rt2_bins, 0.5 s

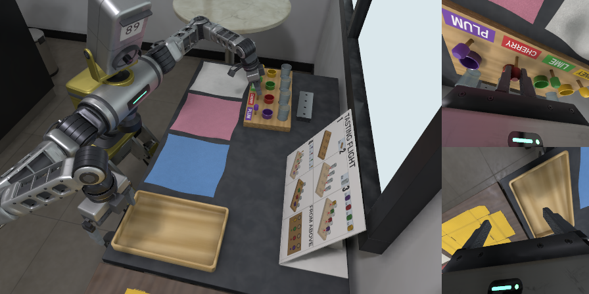R 305 -381 982, 0 0 -100, 0 100 0, 110. L 384 431 856, 31 14 -94, -43 90 0, 19. Base. Camera 697 -627 1665, -28 62 -73, 90 43 1

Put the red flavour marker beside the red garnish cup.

0 128 128 128 128 128 128 0 128 128 124 128 128 128 255 128 128 128
